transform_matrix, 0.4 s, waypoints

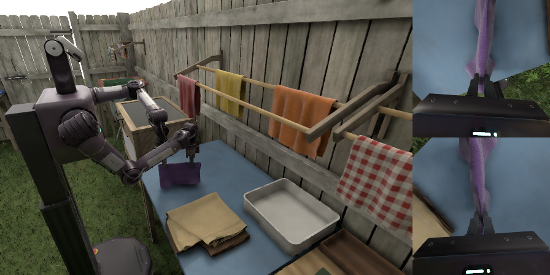R 549 -117 146, 0 -1 -100, 48 88 0, 8. L 416 -46 147, 0 0 -100, -48 -88 0, 11. Base. Camera 137 -1054 811, 43 79 -44, 88 -48 -1
right matrix: -0.878 0.478 0.001 0.549 0.478 0.878 -0.005 -0.117 -0.003 -0.004 -1.000 0.146; gripper: 0.008
left matrix: 0.878 -0.478 0.000 0.416 -0.478 -0.878 0.002 -0.046 -0.001 -0.002 -1.000 0.147; gripper: 0.011
base: 0.000 0.000 0.000

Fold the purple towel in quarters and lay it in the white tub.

right matrix: -0.856 0.516 0.025 0.549 0.516 0.856 0.013 -0.118 -0.015 0.024 -1.000 0.150; gripper: 0.005
left matrix: 0.861 -0.508 0.017 0.421 -0.508 -0.861 0.011 -0.043 0.009 -0.018 -1.000 0.150; gripper: 0.007
